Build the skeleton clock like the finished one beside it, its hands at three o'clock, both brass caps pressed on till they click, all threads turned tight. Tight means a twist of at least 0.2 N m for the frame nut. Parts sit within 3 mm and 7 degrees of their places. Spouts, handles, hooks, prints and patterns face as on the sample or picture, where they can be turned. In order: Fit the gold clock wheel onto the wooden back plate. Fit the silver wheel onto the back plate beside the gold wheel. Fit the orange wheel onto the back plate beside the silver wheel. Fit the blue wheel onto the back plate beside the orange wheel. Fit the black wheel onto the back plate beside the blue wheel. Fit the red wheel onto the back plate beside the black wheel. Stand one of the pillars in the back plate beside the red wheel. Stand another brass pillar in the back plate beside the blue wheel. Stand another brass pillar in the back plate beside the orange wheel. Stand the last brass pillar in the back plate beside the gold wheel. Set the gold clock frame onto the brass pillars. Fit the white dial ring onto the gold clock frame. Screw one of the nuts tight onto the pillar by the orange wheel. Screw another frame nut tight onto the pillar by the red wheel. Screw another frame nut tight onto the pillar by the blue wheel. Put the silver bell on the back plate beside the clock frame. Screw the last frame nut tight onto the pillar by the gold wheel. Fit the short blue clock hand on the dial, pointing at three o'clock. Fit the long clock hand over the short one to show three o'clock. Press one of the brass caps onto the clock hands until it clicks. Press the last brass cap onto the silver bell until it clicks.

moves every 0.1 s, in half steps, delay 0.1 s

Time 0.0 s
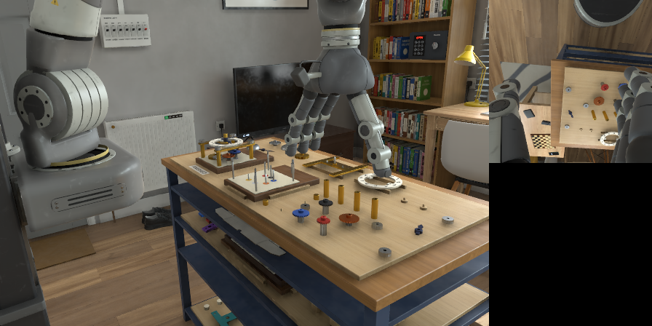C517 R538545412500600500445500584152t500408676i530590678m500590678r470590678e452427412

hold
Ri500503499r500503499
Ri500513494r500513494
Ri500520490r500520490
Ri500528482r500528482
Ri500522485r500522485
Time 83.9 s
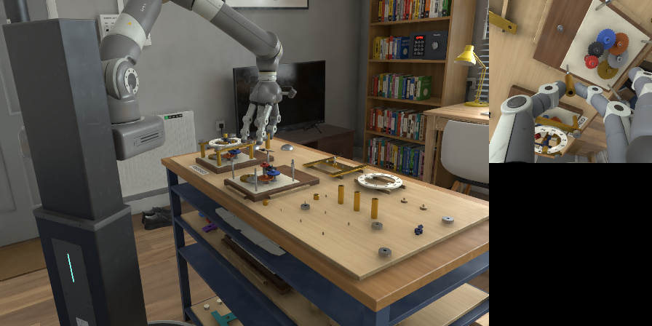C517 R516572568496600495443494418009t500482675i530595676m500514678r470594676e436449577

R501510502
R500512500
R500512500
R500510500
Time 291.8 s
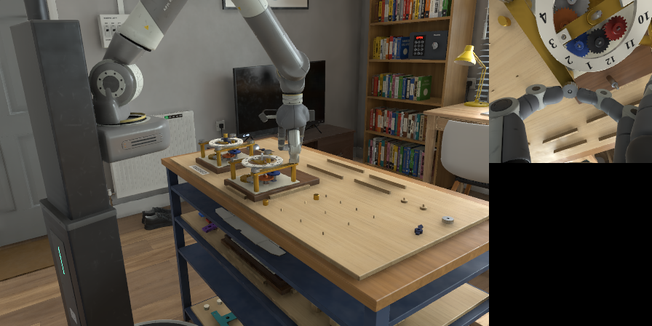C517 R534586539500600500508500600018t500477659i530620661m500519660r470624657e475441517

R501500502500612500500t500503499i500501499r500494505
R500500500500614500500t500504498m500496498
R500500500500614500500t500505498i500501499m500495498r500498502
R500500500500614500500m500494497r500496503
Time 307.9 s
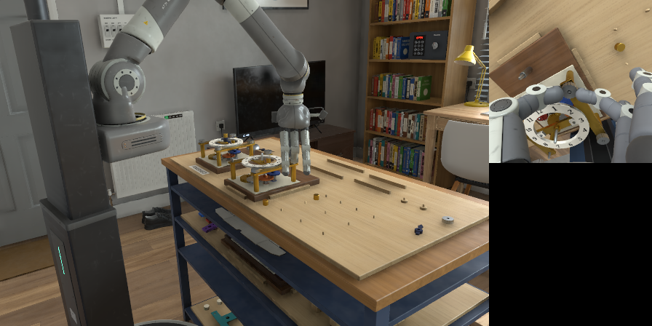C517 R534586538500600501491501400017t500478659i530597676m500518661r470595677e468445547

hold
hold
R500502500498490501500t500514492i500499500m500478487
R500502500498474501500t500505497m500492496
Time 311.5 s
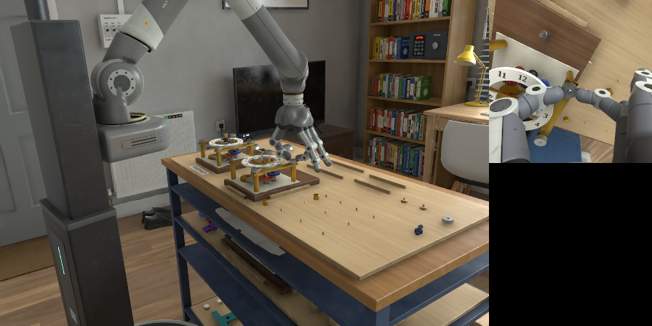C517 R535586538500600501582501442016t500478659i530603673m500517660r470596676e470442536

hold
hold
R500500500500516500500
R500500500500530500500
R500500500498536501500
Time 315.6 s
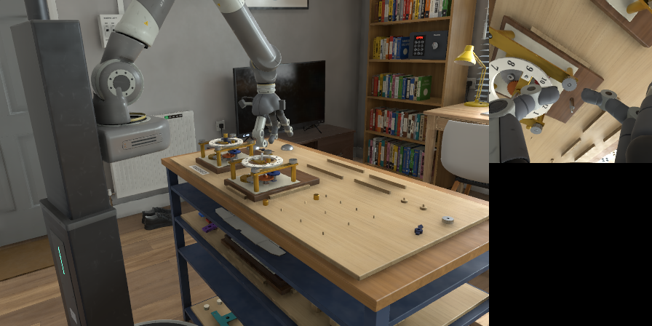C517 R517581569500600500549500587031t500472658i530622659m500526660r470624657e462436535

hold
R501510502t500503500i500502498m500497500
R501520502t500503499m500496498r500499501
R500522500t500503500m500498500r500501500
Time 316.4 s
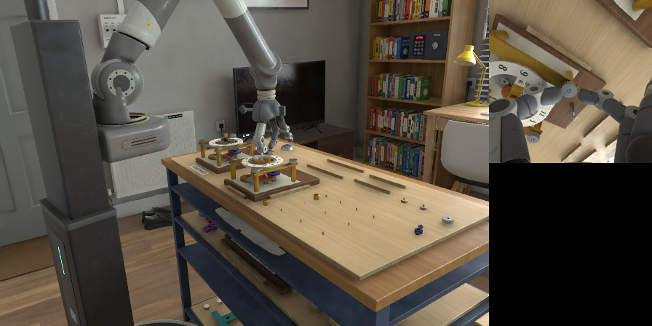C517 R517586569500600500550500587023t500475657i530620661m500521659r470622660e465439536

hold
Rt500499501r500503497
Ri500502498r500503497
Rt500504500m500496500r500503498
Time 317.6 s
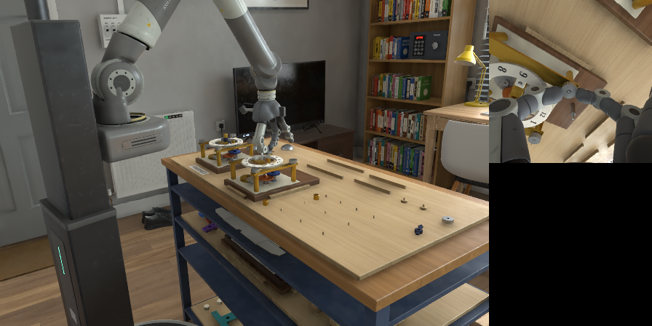C517 R517586569500600500555500583018t500477658i530620661m500518660r470620661e465439538

R500500500500540500500t500519489i500492506m500474483r500492506
R500500500500544500500i500492506r500492506
R500500500500534500500i500492506r500492505
R500502500500522500500i500492505r500492505
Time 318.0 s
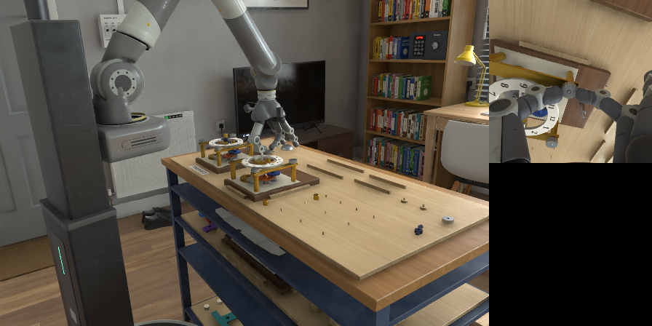C517 R517586569500600499575501567017t500477659i530612667m500518660r470612667e464439539

R500500500500490500500r500492505
Ri500497502r500492505
Ri500496502r500492505
hold
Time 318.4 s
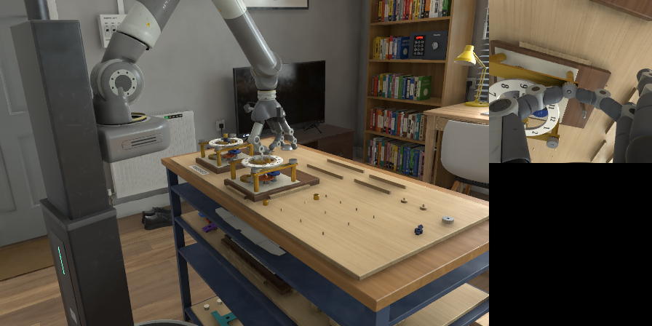C517 R517586569499600499573501568017t500477659i530606671m500518660r470602673e464439540

hold
R500500500502512499500i500496502r500499500
R500500500502526499500
R500500500500530500500i500496502
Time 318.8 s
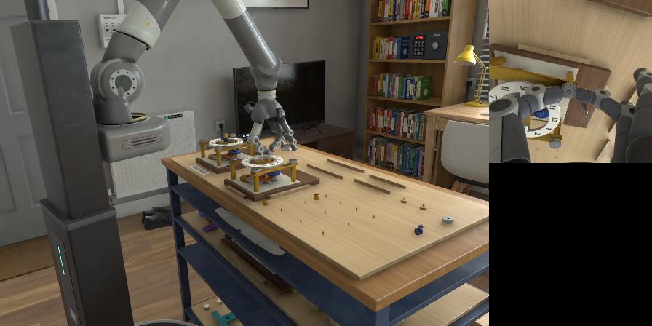C517 R517586569500600500578500563017t500477659i530601674m500518660r470598675e464439540

R500500500500530500500r500498501
R500500500500520500500
Rt500518489i500498501r500497501
hold
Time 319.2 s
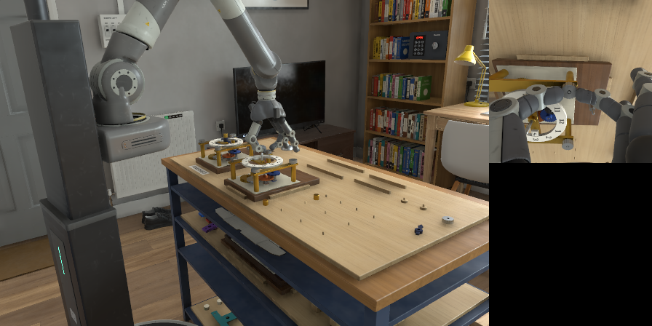C517 R517586569500600500587501549016t500478659i530598675m500517660r470596676e463439541

hold
Rt500509495m500486493
Rt500499500i500501500m500499500r500501500
Rt500498500m500501500
Rt500497500m500503500
Rt500496500m500505500
Rt500492500i500508495m500510500r500509495
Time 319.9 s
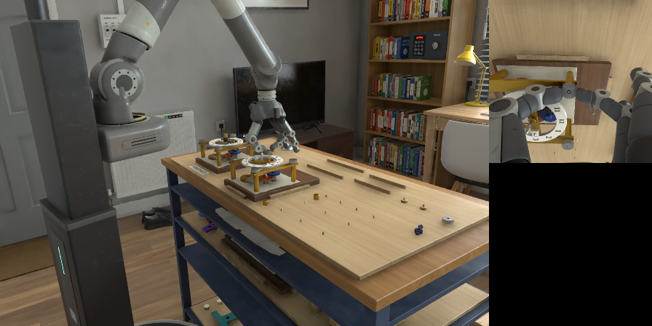C517 R517586569500600500587500549019t500476659i530598676m500518660r470596676e463439541

Rt500485502i500517489m500517502r500517490
Ri500518488m500515503r500520487
Ri500517487r500516489
Rt500496501i500512491r500513491
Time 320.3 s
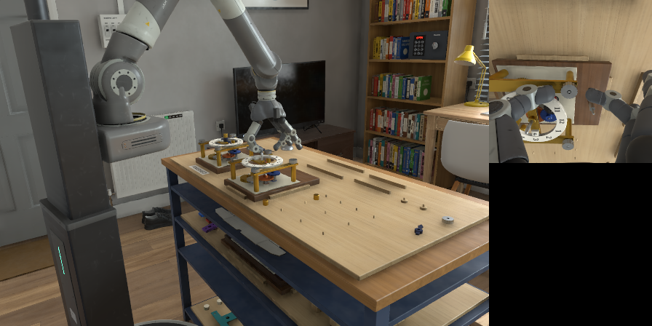C517 R517586569500600500587500548047t500464660i530614666m500534662r470612666e463439541

R501490502i500508493r500508494
R501476506r500506495
R509472530500508500500i500501499
R519482566500518500500
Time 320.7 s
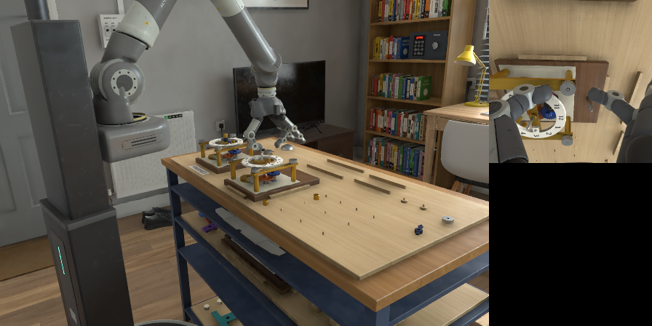C517 R517583570500600500588500548052t500461661i530620661m500536663r470623658e461438541

R529498597500524500500i500503497
R534512616503530501500i500504496
R536520623503532501500i500504496
R537522625503532501500
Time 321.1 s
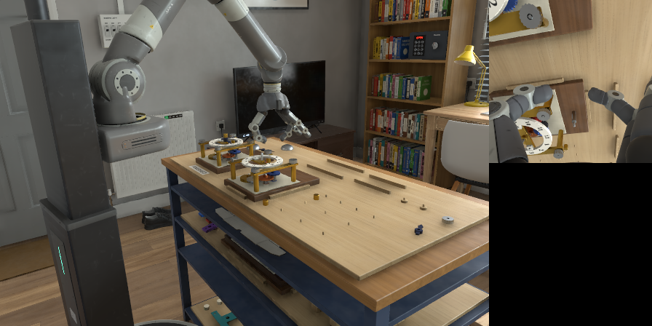C517 R524583592499600501596501529052t500461661i530620661m500536663r470624657e463444551

R535524626503532498500
R537524625503532498500
R537524625503532498500
R537526625503532498500
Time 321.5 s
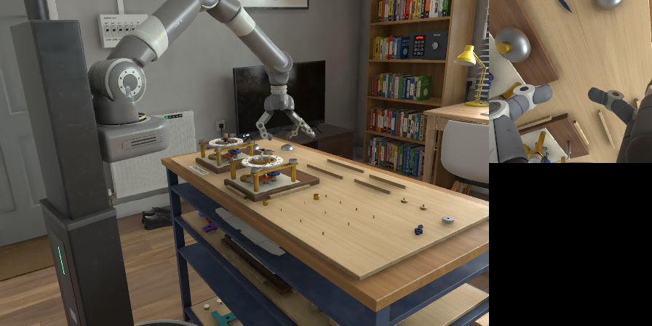C517 R533589623499600502600501501052t500461661i530621660m500536663r470624657e469465571

R534526620505532497500
R533524607505528497500i500505496
R530524590503524498500
R526526573503520498500i500503497
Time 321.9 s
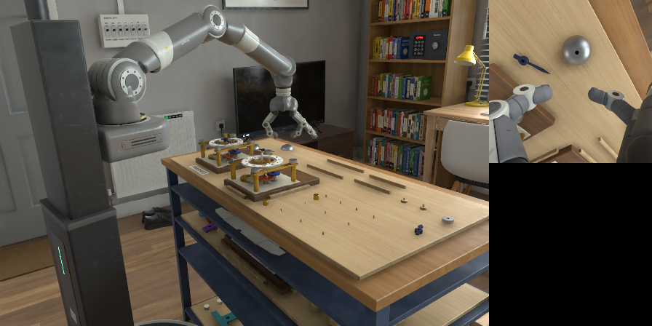C517 R539593645500600503598500482052t500461661i530623658m500536663r470624657e471482581

R518526552503514498500
R510522527
R505516509503502498500
R504508502
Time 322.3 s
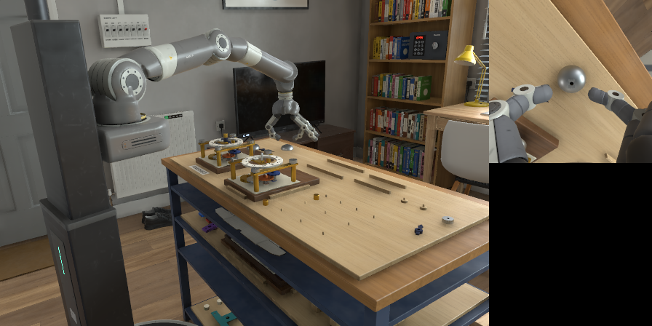C517 R542599654501600504596500473052t500461661i530625657m500536663r470624657e474499585

hold
hold
hold
hold
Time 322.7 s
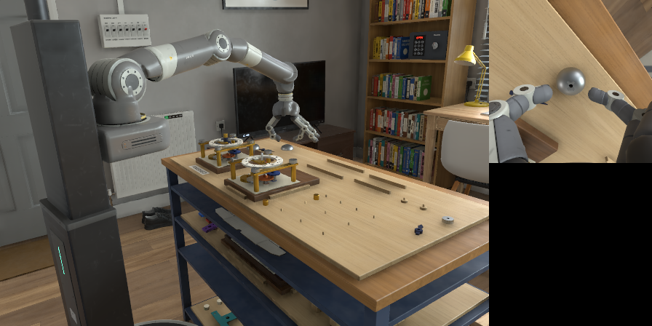C517 R542599654502600505596500473052t500461661i530625657m500536663r470624657e474500585

R501508497
R502520496
R502532496
R502538499
R500532500
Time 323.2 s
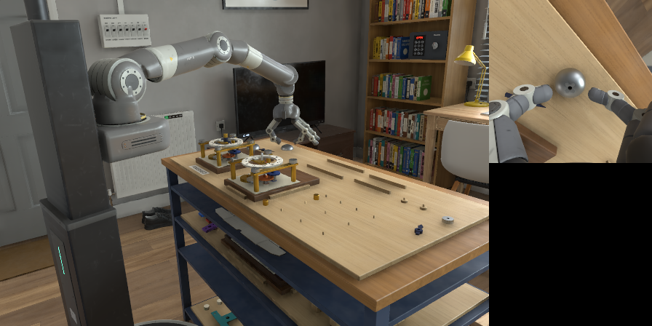C517 R543603654502600505596500473052t500461661i530625656m500536663r470624657e475502585

R500518500
hold
hold
R500506500t500504497m500496497
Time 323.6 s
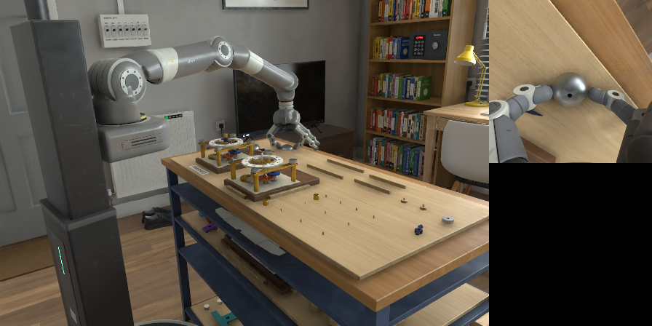C517 R543608654502600505596500473052t500462661i530625656m500536663r470624657e475505586

R501510502501502502500t500505497m500495497
R502510499
R502508499500500500500t500499501m500496499
R500508500t500499502i500499501r500499501
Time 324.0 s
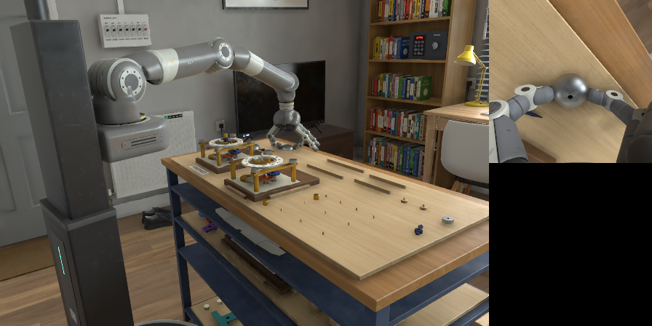C517 R543609654501600505596501472045t500465658i530625656m500533660r470624657e476506585

Rt500501501i500493506m500495498r500495505
Rt500503501m500493498r500493506
Ri500493506m500494498r500492506
Rt500504499i500492506m500493498r500492506
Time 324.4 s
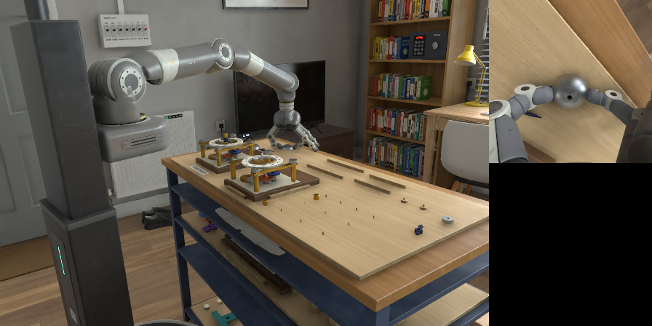C517 R543609654501600505596500472045t500464658i530620661m500532660r470622660e476507585

Ri500492506r500492506
Ri500492506r500492506
Ri500492505
R497504499i500492505
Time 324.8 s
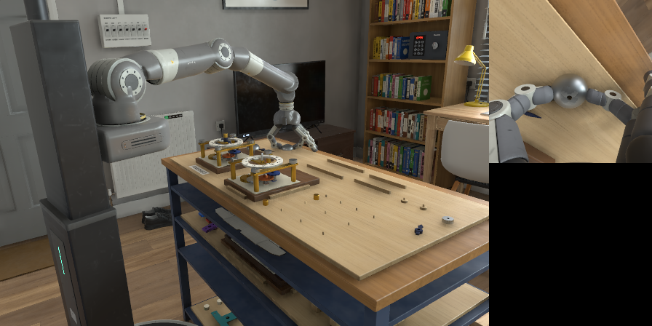C517 R543609654502600505596500473044t500464658i530612667m500531660r470619661e475507586

R498492497501498502500i500492505
R497476488501492502500i500492504r500492506
R498462462501476502500i500494503r500492505
R497458431501458502500r500492505
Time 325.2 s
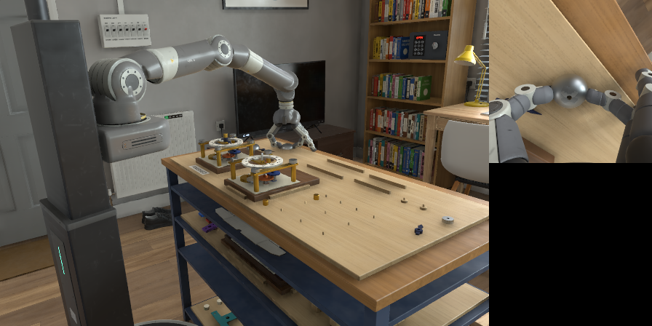C517 R543607653502600505597499475044t500464658i530603673m500531660r470613666e475503585

R495460404501440502500i500496502r500492505
R494466387498426501500i500496502r500492505
R491470379498422501500m500494499r500492505
R492472376498422501500i500497501r500492504
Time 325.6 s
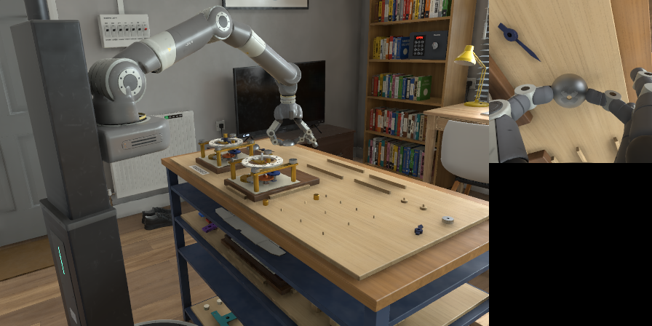C517 R542599634500600506598499518044t500464658i530597675m500531660r470604672e477480575

R493474378498422501500
R494474379498422501500
R494474379498422501500t500504498r500497501
R493474378498422501500
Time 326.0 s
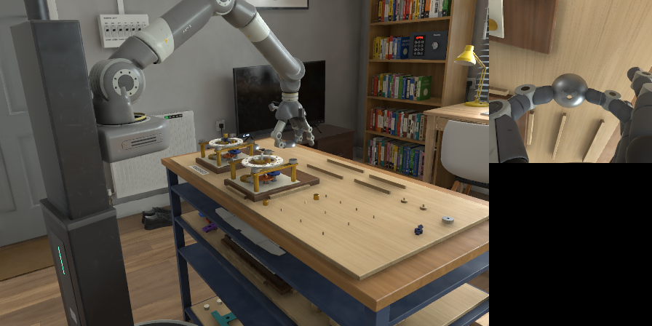C517 R539592604497600504565499576044t500464658i530594677m500531660r470597675e480459552

R493476378497422502500
R494476379497422502500
R496484387499428503500
R495492397499436503500
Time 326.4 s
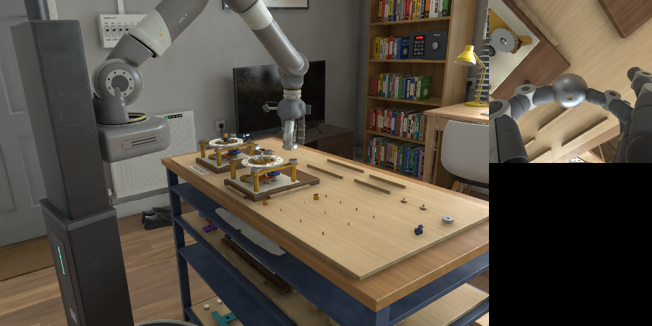C517 R538587580496600502517499598044t500464658i530594677m500531660r470595676e480451538

R496508418498448501500
R498518443498462501500
R498524466498478501500
R499522487
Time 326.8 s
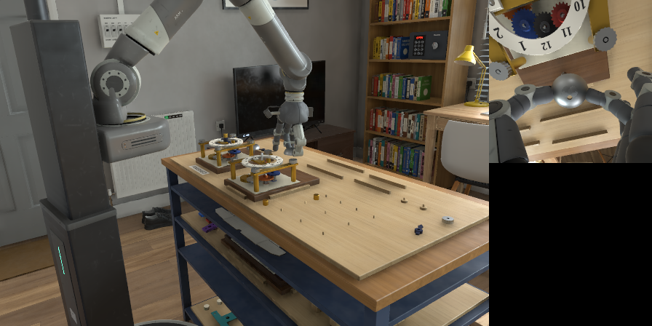C517 R537588562495600500477499597044t500464658i530594677m500531660r470595676e481449526

R500514496
R500504500
hold
hold
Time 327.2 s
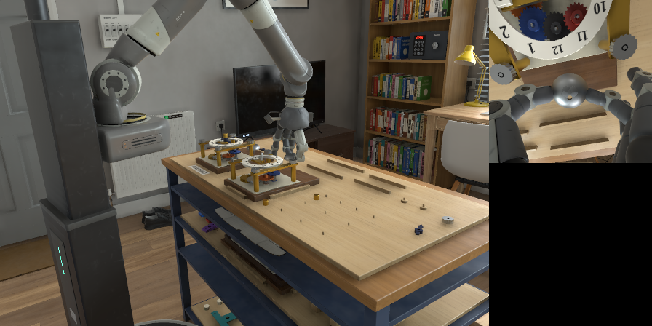C517 R536592560494600499474499596044t500464658i530594677m500531660r470595676e483450526

R500502500
R501506502501500497500
R503508501
R500510500
R500510500
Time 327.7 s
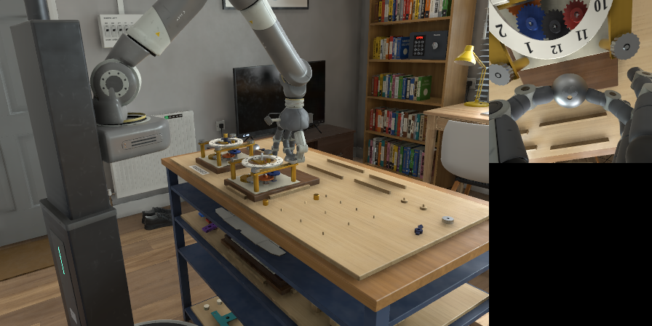C517 R537593560496600499474499596044t500464658i530594677m500531660r470595676e483450526

R500510500
R500510500
R500510500
R500510500
